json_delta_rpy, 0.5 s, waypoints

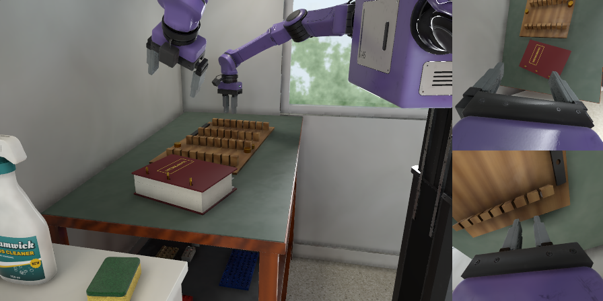R 454 -682 71, 0 1 -100, 87 -50 0, 27. L 578 71 321, 21 -62 -76, -87 24 -44, 94. Base. Camera 464 862 436, 1 -94 -34, -100 0 -1

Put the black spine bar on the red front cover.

{"right": {"position": {"x": 0.8, "y": 0.3, "z": -0.2}, "rotation": {"roll": -0.1, "pitch": 0.0, "yaw": 0.0}}, "left": {"position": {"x": 0.2, "y": 0.7, "z": 0.0}}, "base": {"forward": 0.0, "left": 0.0, "turn_left": 3.5}}
